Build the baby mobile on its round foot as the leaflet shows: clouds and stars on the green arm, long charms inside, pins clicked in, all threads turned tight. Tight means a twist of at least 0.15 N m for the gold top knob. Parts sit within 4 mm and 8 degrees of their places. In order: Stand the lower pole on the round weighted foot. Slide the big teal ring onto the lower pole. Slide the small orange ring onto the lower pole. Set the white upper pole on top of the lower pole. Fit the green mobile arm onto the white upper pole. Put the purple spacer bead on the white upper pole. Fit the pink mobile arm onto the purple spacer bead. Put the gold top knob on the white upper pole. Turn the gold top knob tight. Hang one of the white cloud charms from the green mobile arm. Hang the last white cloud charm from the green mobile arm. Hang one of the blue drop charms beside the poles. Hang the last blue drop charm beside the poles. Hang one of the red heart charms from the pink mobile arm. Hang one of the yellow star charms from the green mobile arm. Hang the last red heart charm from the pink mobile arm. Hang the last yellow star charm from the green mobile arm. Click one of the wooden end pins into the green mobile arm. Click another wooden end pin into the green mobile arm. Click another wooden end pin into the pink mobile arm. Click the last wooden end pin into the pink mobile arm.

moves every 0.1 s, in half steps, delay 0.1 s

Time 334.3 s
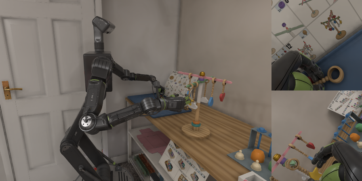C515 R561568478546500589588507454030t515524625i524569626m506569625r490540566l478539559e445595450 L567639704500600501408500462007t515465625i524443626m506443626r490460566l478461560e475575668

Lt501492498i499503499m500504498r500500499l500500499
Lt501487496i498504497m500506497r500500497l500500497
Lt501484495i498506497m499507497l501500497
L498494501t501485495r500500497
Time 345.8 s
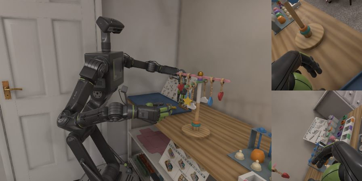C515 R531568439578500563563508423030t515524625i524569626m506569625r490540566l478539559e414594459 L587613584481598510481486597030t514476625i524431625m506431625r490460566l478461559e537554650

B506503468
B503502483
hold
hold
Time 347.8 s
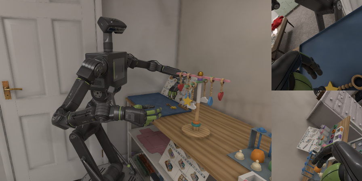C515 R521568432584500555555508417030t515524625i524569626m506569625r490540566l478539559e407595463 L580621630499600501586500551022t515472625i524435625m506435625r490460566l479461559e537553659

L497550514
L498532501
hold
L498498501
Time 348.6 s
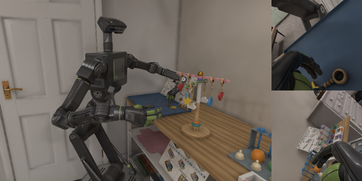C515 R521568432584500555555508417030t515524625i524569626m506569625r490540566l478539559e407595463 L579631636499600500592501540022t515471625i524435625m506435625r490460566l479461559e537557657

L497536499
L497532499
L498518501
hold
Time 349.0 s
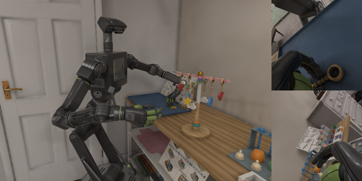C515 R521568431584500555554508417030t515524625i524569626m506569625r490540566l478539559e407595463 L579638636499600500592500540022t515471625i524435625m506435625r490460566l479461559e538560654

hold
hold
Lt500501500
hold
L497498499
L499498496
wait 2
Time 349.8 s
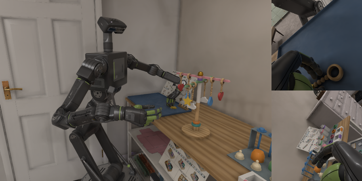C515 R521568431584500555555508417030t515524625i524569626m506569625r490540566l478539559e407595463 L579639636500600500592500540022t515472624i524435625m506435625r490460566l479461559e538561654

hold
Lt500495500i500505500m500505500
hold
Lt500495500i500505500m500505500
Lt500495500i500505500m500505500
Lt500495500i500505500m500505500
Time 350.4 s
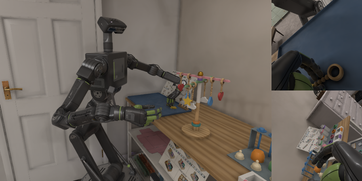C515 R521568431584500555555508417030t515524625i524569626m506569625r490540566l478539559e407595463 L579638635500600500592500540013t515468625i524440625m506440625r490460566l479461559e538561654

Lt500495500i500506500m500505500
Lt500499500i500506500m500501500
L498500501t500494498i499502499m500502499
Lt501490497i498503498m500504498r500500498l500500498
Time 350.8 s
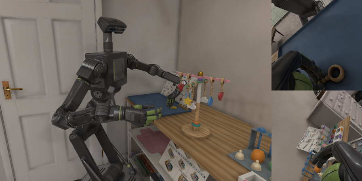C515 R521568431584500555555508417030t515524625i524569626m506569625r490540566l478539559e407595463 L579638635500600500592500540007t515466625i525444626m506443626r490460566l479461559e538561654

Lt501486495i498504497m500506497r500500497
L498482501i499505498r500500497l501500497
L498450501t501487496i499507498m499506497r500500497e495472519
L502416506496490501500r500500497l501499498e492458529
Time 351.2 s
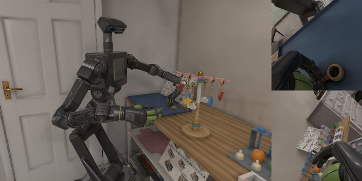C515 R521568431584500555554508417030t515524625i524569626m506569625r490540566l478539559e407595463 L579637635500600500592500540005t515464624i524444625m507444626r490460563l479461557e538560654

L507394512493474505500r500500497l500500498
L515386518489456511500
L522386524485442517500r500500497l500500498
L527396526484436519500
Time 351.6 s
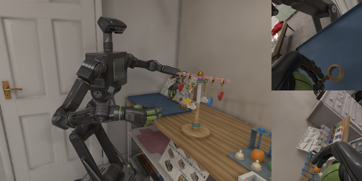C515 R521568431584500555555508417030t515524625i524569626m506569625r490540566l478539559e407595464 L582616638497600496583505556005t515464625i524444626m506444625r490460560l479460555e536552660

L529402525483434522500r500499497l500499498
L530410522483434524500
L532418522484436526500
L529430519484444526500r499499499l500499499
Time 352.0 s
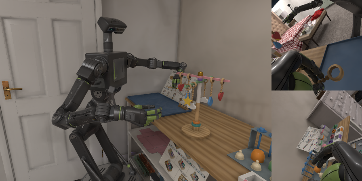C515 R521568432584500555554508417030t515524625i524569626m506569625r490540566l478539559e407595463 L588595642487597479545524586005t515464625i524444626m506444625r490459557l478459552e537547661

L522446513487454522500e516476485
L516466507493470516500e508478488
L506484504498486505500r500498499
hold
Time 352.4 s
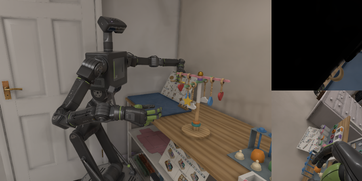C515 R521568432584500555555508417030t515524625i524569626m506569625r490540566l478539559e407594464 L593583645481592465508537593005t515464625i524444626m506444625r490458556l478458551e540543657

L496496501500500500500
L497498499
hold
hold
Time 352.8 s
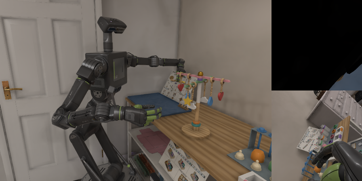C515 R521568432584500555555508417030t515524625i524569626m506569625r490540566l478539559e407594464 L593583645481591464507538592005t515464625i524444626m506444625r490457556l478458551e541543657

hold
hold
L496496500
hold
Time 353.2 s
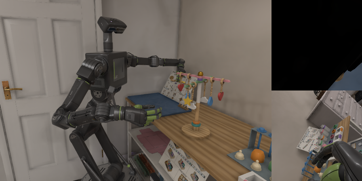C515 R521568432584500555555508417030t515524625i524569626m506569625r490540566l478539559e407594464 L593583645481592464507537593005t515464625i524444626m506444625r490457556l478458551e541543657

hold
L497498499
hold
B501499500
B505495500
B514486500
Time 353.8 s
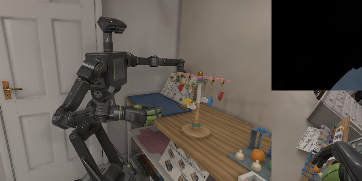C515 R521568432584500555555508417030t515524625i524569626m506569625r490540566l478539559e407594463 L593583645481592464507537592005t515464625i524444626m506444625r490457556l478458551e540543657

B524476500
B533467499
L502498484 B539461499
B542457499
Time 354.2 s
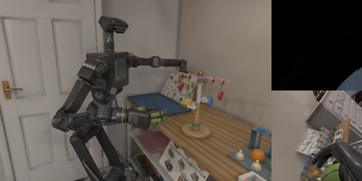C515 R526568420584500554554507416030t515524625i524569626m506569625r490540566l478539559e412594451 L598583634481591464507538592005t515464625i524444626m506444625r490457556l478458551e545543645

B542458500
B540461500
B535466500
B527473500
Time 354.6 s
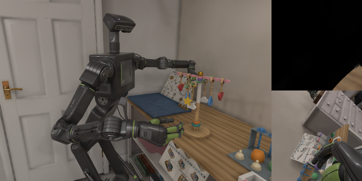C515 R537569395584500555554508416030t515524625i524569626m506569625r490540566l478539559e422594428 L609583608481592465507537593005t515464625i524444626m506444625r490457556l478458551e555543622

B517482500
B508492500
hold
hold
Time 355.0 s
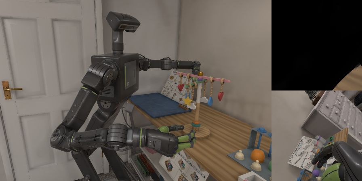C515 R541569383584500555554508416030t515524625i524569626m506569625r490540566l478539559e426594417 L614583596481592465507537593005t515464625i524444626m506444625r490457556l478458551e560543611

hold
hold
hold
hold
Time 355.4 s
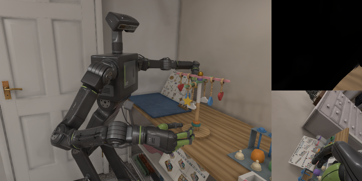C515 R541568385584500555554508416030t515524625i524569626m506569625r490540566l478539559e427594417 L613583599481591464507538592005t515464625i524444626m506444625r490457556l478458551e560543611

R496498500
hold
hold
L499478475489492517500e509496490
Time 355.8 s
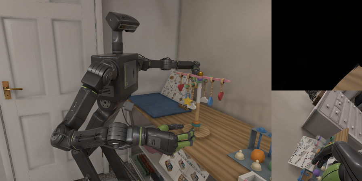C515 R541568385584500554554508416030t515524625i524569626m506569625r490540566l478539559e426594417 L613583598481592465507537593005t515464625i524444626m506444625r490457556l478458551e560543611

L500460446477484535500e514494486
L501450431471480546500
L501450431467478552500
L500450435465476552500e479534519
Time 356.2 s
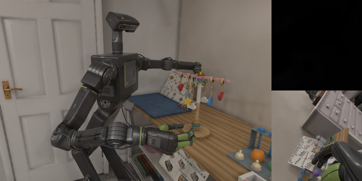C515 R541568385584500554554508416030t515524625i524569626m506569625r490540566l478539559e427594417 L613576588466580450489549586005t515464625i524444626m506444625r490457556l478458551e561543609

L503452443465474552500e466544528
L509452458467470554500e465548531
L514454471470470555500t501488496i498508497e461548526
L518456486472468556500e455550526
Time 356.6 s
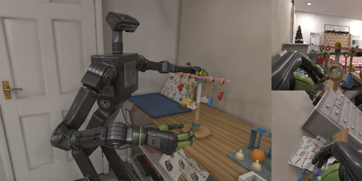C515 R541568385584500554554508416030t515524625i524569626m506569625r490540566l478539559e426594417 L614565574452547426452557567005t515464625i524444626m506444625r490457556l478458551e556551614

L516460502474468555500e448544531
L510474515477468556500e440540534
L510488520481470557500e443536529
L528508500488480556500e478538500
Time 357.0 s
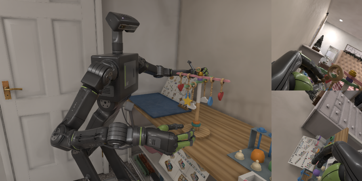C515 R541568385584500555554508416030t515524625i524569626m506569625r490540566l478539559e426594417 L618556573459512409418539542005t515464625i523445626m506444625r490457556l478458551e545561620

L549528472493492552500e522540463
L565536447503504535500e566532427
L571540429516514519500e597510396
L550532425519518510500e583494405
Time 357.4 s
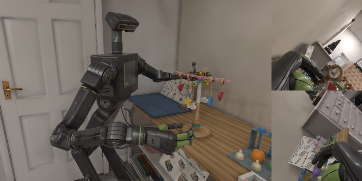C515 R541568385584500554554508416030t515524625i524569626m506569625r490540566l478539559e426594417 L628560569465495406406509534005t515464625i523445626m506444625r490457556l478458551e548569614

L516520431515514505500
L497510458509506501500
L490502487
hold
